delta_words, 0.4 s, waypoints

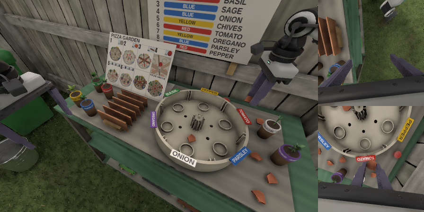R 369 348 375, 1 100 0, 21 0 98, 32. L -357 354 247, 0 100 0, -36 0 -93, 128. Base. Head -5 46. Camera 523, 0 72 69, 100 0 0

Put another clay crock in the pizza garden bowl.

R left 93 down 13 away 10 cw 25 close 10 L right 0 B500500500
